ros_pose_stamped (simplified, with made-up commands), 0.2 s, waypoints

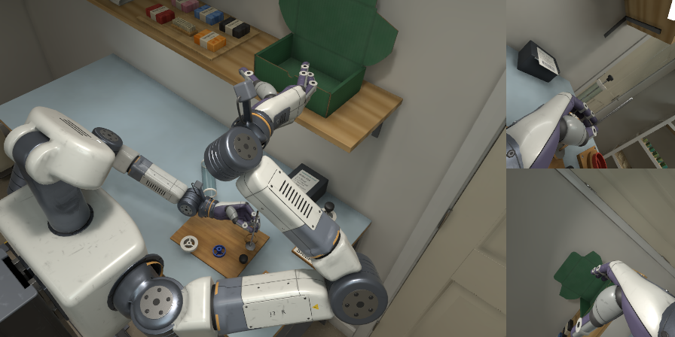R 454 -139 715, 63 78 0, 78 -63 -2, 96, tips 15 -12 123, 21 106 124, 4 106 125, -13 107 122, -28 104 102. L 473 -86 124, -26 -97 0, -97 26 0, 1, tips 15 -41 124, 21 -58 126, 4 -57 125, -10 -40 66, -21 -39 60. Camera -70 -534 1160, 52 43 -74, 67 -74 3
right_pose: {position: {x: 0.4539, y: -0.1387, z: 0.7153}, orientation: {x: -0.642, y: -0.299, z: -0.633, w: 0.312}}
right_gripper: {position: 0.0960}
right_thumb: {thumb_x: 0.0149, thumb_y: -0.0120, thumb_z: 0.1231}
right_index: {index_x: 0.0211, index_y: 0.1056, index_z: 0.1242}
right_middle: {middle_x: 0.0039, middle_y: 0.1063, middle_z: 0.1253}
right_ring: {ring_x: -0.0125, ring_y: 0.1067, ring_z: 0.1216}
right_little: {little_x: -0.0281, little_y: 0.1044, little_z: 0.1022}
left_pose: {position: {x: 0.4732, y: -0.0864, z: 0.1240}, orientation: {x: 0.431, y: -0.560, z: 0.432, w: 0.561}}
left_gripper: {position: 0.0014}
left_thumb: {thumb_x: 0.0151, thumb_y: -0.0411, thumb_z: 0.1239}
left_index: {index_x: 0.0209, index_y: -0.0581, index_z: 0.1258}
left_middle: {middle_x: 0.0036, middle_y: -0.0569, middle_z: 0.1246}
left_ring: {ring_x: -0.0097, ring_y: -0.0402, ring_z: 0.0658}
left_little: {little_x: -0.0214, little_y: -0.0389, little_z: 0.0595}

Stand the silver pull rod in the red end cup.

right_pose: {position: {x: 0.4534, y: -0.1388, z: 0.7153}, orientation: {x: -0.642, y: -0.299, z: -0.633, w: 0.312}}
left_pose: {position: {x: 0.4562, y: -0.1137, z: 0.1410}, orientation: {x: 0.430, y: -0.560, z: 0.432, w: 0.562}}
left_gripper: {position: 0.0000}
left_thumb: {thumb_x: 0.0149, thumb_y: -0.0490, thumb_z: 0.1212}
left_index: {index_x: 0.0206, index_y: -0.0537, index_z: 0.1244}
left_middle: {middle_x: 0.0040, middle_y: -0.0524, middle_z: 0.1226}
left_little: {little_x: -0.0211, little_y: -0.0390, little_z: 0.0594}
